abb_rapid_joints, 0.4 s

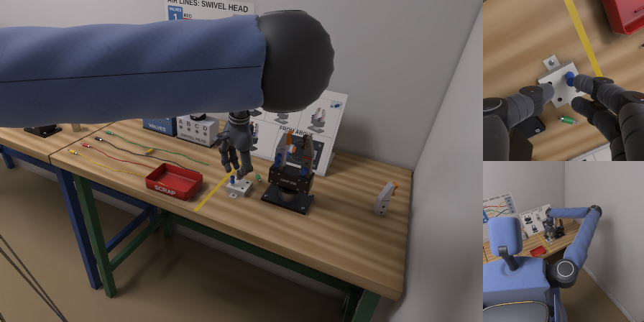R joints 97 34 -109 101 -67 1 70, 790 -127 94, 7 11 -99, 4 99 11, 21, tips 0 -23 177, 15 21 178, -15 21 178. Torso joints 791. Base. Camera 281 -813 673, 51 67 -54, 81 -58 5
MoveAbsJ [97.3,34.0,-108.9,101.2,-67.0,1.4,69.7], vmax, fine, tool0;
g_MoveTo 21.1;
Set_thumb [0.0,-22.5,176.7];
Set_index [15.2,21.1,178.3];
Set_middle [-15.2,21.1,178.0];
Set_torso [791.2];
Set_base [0.0,0.0,0.0];

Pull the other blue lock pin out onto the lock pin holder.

MoveAbsJ [97.3,45.0,-108.7,111.8,-56.2,-12.4,64.7], vmax, fine, tool0;
g_MoveTo 21.2;
Set_thumb [0.0,-22.5,176.8];
Set_index [15.2,21.4,178.3];
Set_middle [-15.2,20.7,177.9];
